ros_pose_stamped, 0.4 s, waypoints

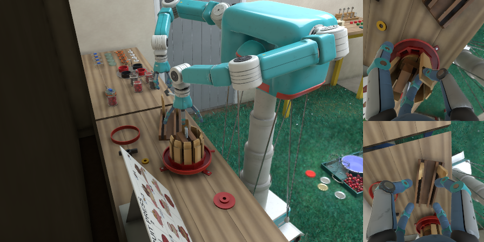R 323 -384 1019, 0 1 -100, -35 94 1, 60, tips 0 -36 123, 37 0 123, 0 37 123, -37 0 123. L 407 -71 992, 1 1 -100, -51 -86 -2, 2, tips 0 8 123, 75 0 122, 0 -8 123, -75 0 122. Base. Camera 971 831 1664, -44 -72 -53, -84 54 -3
right_pose: {position: {x: 0.3228, y: -0.3839, z: 1.0191}, orientation: {x: -0.179, y: 0.984, z: 0.005, w: 0.000}}
right_gripper: {position: 0.0596}
right_thumb: {thumb_x: 0.0000, thumb_y: -0.0364, thumb_z: 0.1227}
right_index: {index_x: 0.0366, index_y: 0.0000, index_z: 0.1232}
right_middle: {middle_x: 0.0000, middle_y: 0.0366, middle_z: 0.1230}
right_ring: {ring_x: -0.0369, ring_y: 0.0000, ring_z: 0.1228}
left_pose: {position: {x: 0.4073, y: -0.0708, z: 0.9923}, orientation: {x: -0.964, y: 0.265, z: -0.002, w: 0.007}}
left_gripper: {position: 0.0021}
left_thumb: {thumb_x: 0.0000, thumb_y: 0.0076, thumb_z: 0.1228}
left_index: {index_x: 0.0751, index_y: 0.0000, index_z: 0.1218}
left_middle: {middle_x: 0.0000, middle_y: -0.0079, middle_z: 0.1226}
left_ring: {ring_x: -0.0751, ring_y: 0.0000, ring_z: 0.1218}
base: {forward: 0.0000, left: 0.0000, turn_left: 0.000}

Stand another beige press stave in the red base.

right_pose: {position: {x: 0.3230, y: -0.3838, z: 1.0191}, orientation: {x: -0.179, y: 0.984, z: 0.005, w: 0.000}}
right_gripper: {position: 0.0595}
right_thumb: {thumb_x: 0.0000, thumb_y: -0.0367, thumb_z: 0.1226}
right_index: {index_x: 0.0366, index_y: 0.0000, index_z: 0.1231}
right_middle: {middle_x: 0.0000, middle_y: 0.0366, middle_z: 0.1229}
right_ring: {ring_x: -0.0374, ring_y: 0.0000, ring_z: 0.1227}
left_pose: {position: {x: 0.4074, y: -0.0692, z: 0.9800}, orientation: {x: -0.964, y: 0.265, z: 0.001, w: 0.008}}
left_gripper: {position: 0.0000}
left_thumb: {thumb_x: 0.0000, thumb_y: -0.0086, thumb_z: 0.1126}
left_index: {index_x: 0.0752, index_y: 0.0000, index_z: 0.1217}
left_middle: {middle_x: 0.0000, middle_y: 0.0159, middle_z: 0.1056}
left_ring: {ring_x: -0.0752, ring_y: 0.0000, ring_z: 0.1217}
base: {forward: 0.0003, left: 0.0000, turn_left: 0.000}
